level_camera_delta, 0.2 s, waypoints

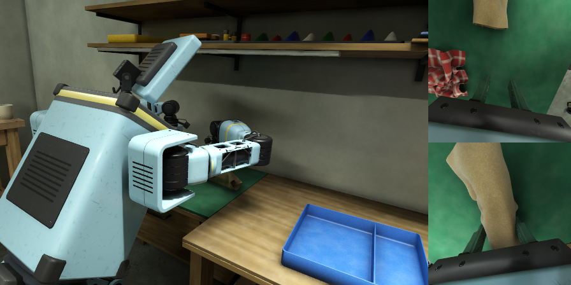R 39 467 1174, 0 100 0, 61 0 79, 57. L -184 403 1274, 4 100 -4, -60 0 -80, 39. Base. Camera 513, 1 27 96, 100 -5 0

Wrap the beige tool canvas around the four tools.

R507499509500500500492 L500500500 B500500500
